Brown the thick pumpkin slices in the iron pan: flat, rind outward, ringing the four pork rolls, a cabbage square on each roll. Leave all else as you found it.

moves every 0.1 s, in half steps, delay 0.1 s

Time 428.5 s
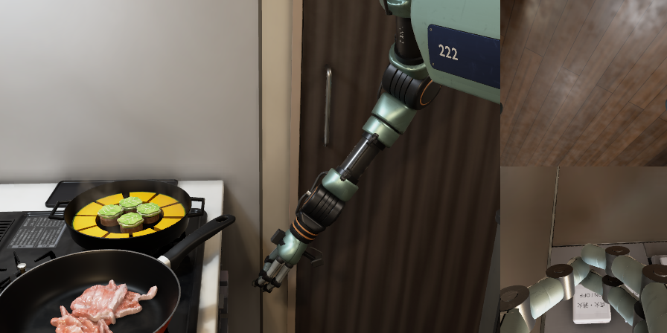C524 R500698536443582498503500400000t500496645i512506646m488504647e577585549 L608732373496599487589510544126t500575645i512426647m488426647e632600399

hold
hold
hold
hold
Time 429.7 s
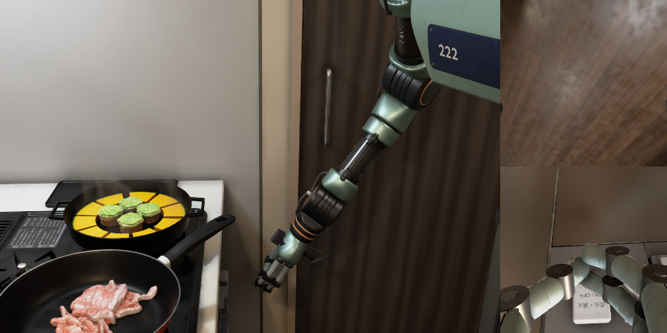C524 R500698536443582498503500400000t500496645i512506646m488504647e577585549 L608732373496599487589510544126t500575645i512426647m488426647e632600399

hold
hold
hold
hold
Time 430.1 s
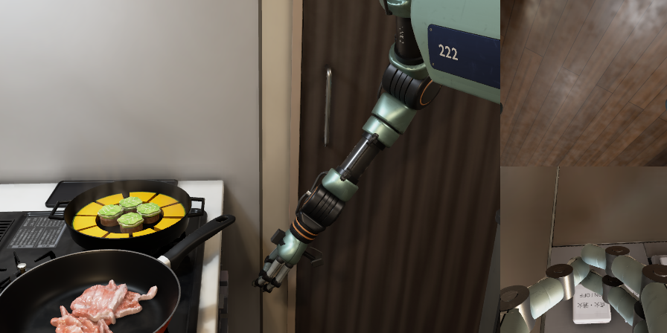C524 R500698536443582498503500400000t500496645i512506646m488504647e577585549 L608732373496599487589510544126t500575645i512426647m488426647e632600399

hold
hold
hold
hold
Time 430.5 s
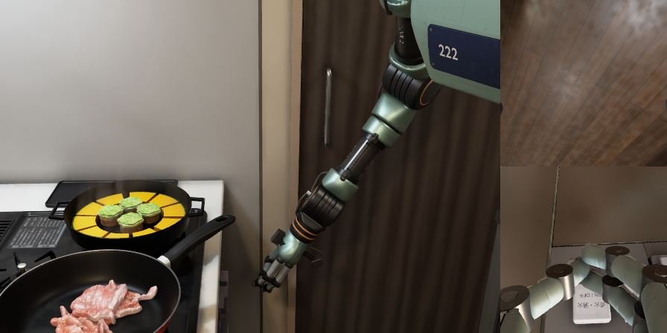C524 R500698536443582498503500400000t500496645i512506646m488504647e577585549 L608732373496599487589510544126t500575645i512426647m488426647e632600399

hold
hold
hold
hold
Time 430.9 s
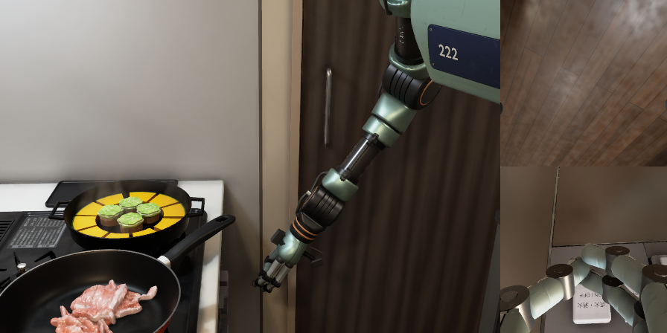C524 R500698536443582498503500400000t500496645i512506646m488504647e577585549 L608732373496599487589510544126t500575645i512426647m488426647e632600399

hold
hold
hold
hold
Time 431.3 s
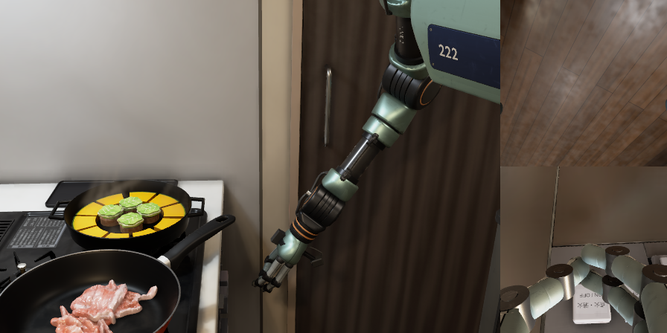C524 R500698536443582498503500400000t500496645i512506646m488504647e577585549 L608732373496599487589510544126t500575645i512426647m488426647e632600399

hold
hold
hold
hold
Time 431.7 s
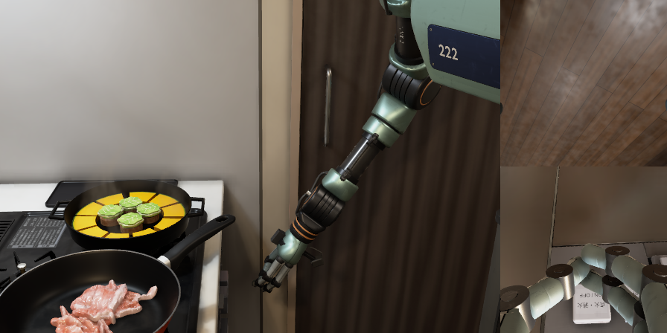C524 R500698536443582498503500400000t500496645i512506646m488504647e577585549 L608732373496599487589510544126t500575645i512426647m488426647e632600399

hold
hold
hold
hold
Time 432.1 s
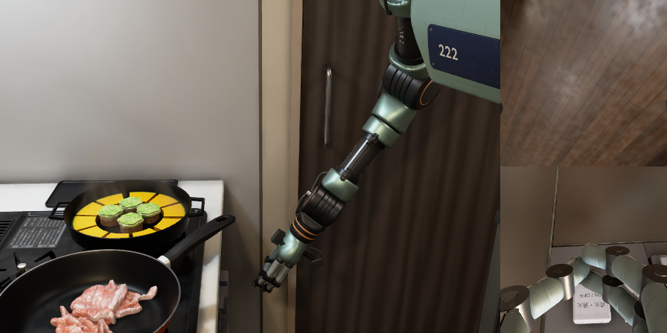C524 R500698536443582498503500400000t500496645i512506646m488504647e577585549 L608732373496599487589510544126t500575645i512426647m488426647e632600399

hold
hold
hold
hold
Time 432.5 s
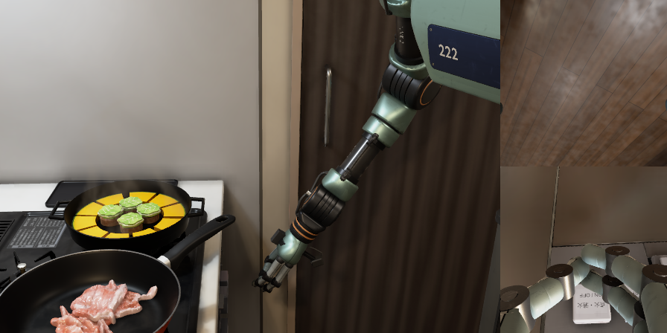C524 R500698536443582498503500400000t500496645i512506646m488504647e577585549 L608732373496599487589510544126t500575645i512426647m488426647e632600399

hold
hold
hold
hold
